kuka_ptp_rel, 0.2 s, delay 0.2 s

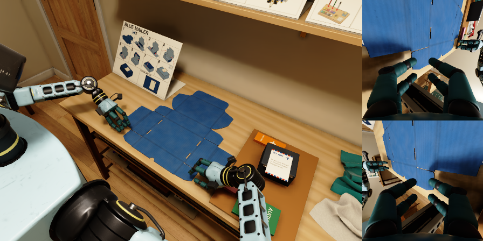R joints 20 68 -36 103 -64 64 -79, 417 -209 46, 1 77 -64, -2 -64 -77, 22, tips 19 -19 131, 19 19 131, -19 19 131, -19 -19 131. L joints 24 63 -39 103 -68 66 -75, 422 181 46, -1 -77 -64, -1 -64 77, 22, tips 19 19 131, 19 -19 131, -19 -19 131, -19 19 131. Torso joints 659. Base. Camera 49 -388 743, 57 39 -72, 58 -81 2

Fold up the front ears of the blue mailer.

R: PTP_REL {A1 -0.03, A2 -1.40, A3 -0.53, A4 -1.45, A5 -0.62, A6 0.11, A7 -1.50}
L: PTP_REL {A1 -0.10, A2 -1.08, A3 -0.68, A4 -0.68, A5 -0.90, A6 -0.50, A7 -0.26}
L: GRIP(22.0)
